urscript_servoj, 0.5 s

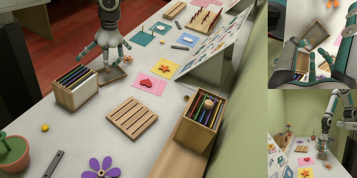R joints -45 39 119 -1 21 62, 370 312 82, 1 0 -100, 96 -28 1, 34, tips 0 -25 146, 112 -37 129, 15 21 147, -14 20 147, -113 -36 129. Torso joints 780. Camera 879 -114 593, -46 54 -70, 69 71 10
servoj([-0.7898, 0.6813, 2.0852, -0.0181, 0.3708, 1.0855])
rq_move(200)
set_thumb([0.000, -0.025, 0.146])
set_index([0.112, -0.037, 0.129])
set_middle([0.015, 0.021, 0.147])
set_ring([-0.014, 0.020, 0.147])
set_little([-0.113, -0.036, 0.129])
set_torso([0.780])

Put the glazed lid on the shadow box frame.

servoj([-0.7859, 0.7686, 2.0532, 0.0049, 0.3207, 1.0690])
rq_move(199)
set_thumb([0.000, -0.026, 0.147])
set_index([0.112, -0.036, 0.129])
set_ring([-0.015, 0.020, 0.147])
